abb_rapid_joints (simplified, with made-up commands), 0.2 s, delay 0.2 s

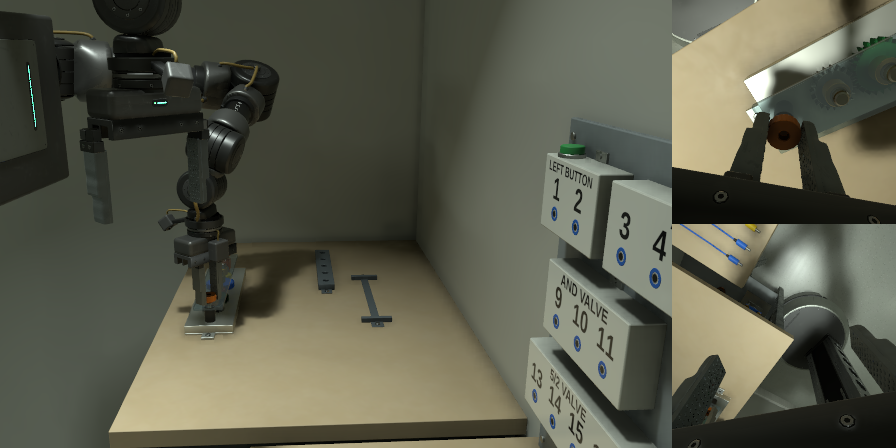R joints 131 33 -113 128 -70 27 -141, 419 -223 356, 0 0 -100, -59 -80 0, 110. L joints 84 30 -115 130 -71 -22 153, 355 212 71, 0 0 -100, 56 83 0, 26. Torso joints 836. Base. Camera 654 -881 517, -5 96 -27, 100 6 0
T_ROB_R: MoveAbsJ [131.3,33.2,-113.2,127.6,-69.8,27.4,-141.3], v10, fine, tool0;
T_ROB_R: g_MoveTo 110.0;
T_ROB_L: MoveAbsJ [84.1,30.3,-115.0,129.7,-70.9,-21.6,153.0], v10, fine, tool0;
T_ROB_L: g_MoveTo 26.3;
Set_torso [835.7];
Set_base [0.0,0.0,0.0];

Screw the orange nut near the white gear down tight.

T_ROB_R: MoveAbsJ [131.4,33.3,-113.1,127.7,-69.8,27.6,-141.3], v10, fine, tool0;
T_ROB_L: MoveAbsJ [84.5,30.1,-115.5,130.0,-70.5,-21.5,101.8], v10, fine, tool0;
T_ROB_L: g_MoveTo 0.4;
Set_torso [834.8];
Set_base [0.0,0.1,0.0];
